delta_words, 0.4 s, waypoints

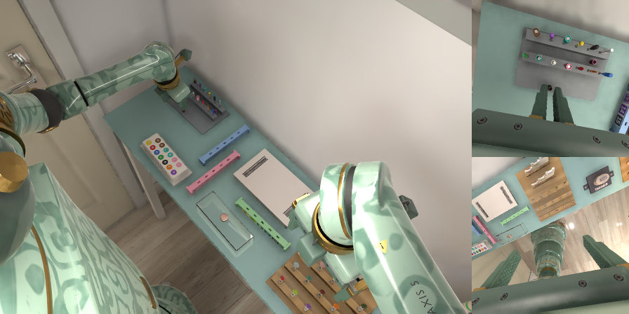R 127 565 156, 0 100 0, 48 0 -88, 110. L -150 888 693, 15 98 13, 68 -1 -73, 11. Base. Camera 932, 1 87 50, 100 -1 0

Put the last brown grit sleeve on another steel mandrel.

R up 1 away 1 tipaway 0 L down 24 tipaway 0 B500500500
